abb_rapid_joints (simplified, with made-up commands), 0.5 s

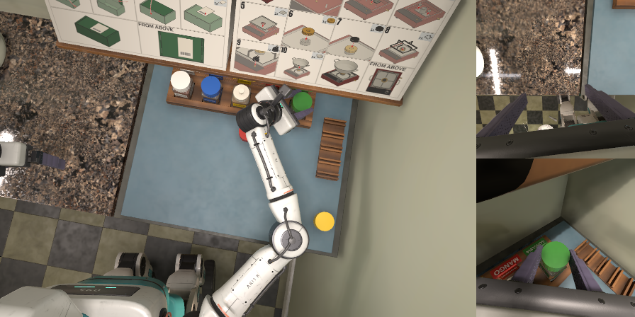R joints 91 47 -88 69 44 -84 80, 662 -519 130, 39 -61 -69, -84 -54 0, 57. L joints 117 34 -81 87 -67 114 -120, 440 175 279, 0 0 -100, 0 -100 0, 128. Torso joints 372. Base. Camera 332 -328 1158, 15 0 -99, 2 -100 1
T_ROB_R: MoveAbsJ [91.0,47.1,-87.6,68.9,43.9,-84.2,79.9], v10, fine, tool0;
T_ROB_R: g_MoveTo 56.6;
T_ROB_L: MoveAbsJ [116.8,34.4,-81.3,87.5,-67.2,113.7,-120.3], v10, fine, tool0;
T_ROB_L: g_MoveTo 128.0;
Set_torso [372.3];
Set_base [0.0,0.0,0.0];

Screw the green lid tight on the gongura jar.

T_ROB_R: MoveAbsJ [90.8,48.7,-87.1,70.8,44.5,-82.9,78.1], v20, fine, tool0;
T_ROB_R: g_MoveTo 68.6;
Set_base [0.0,-0.1,0.0];
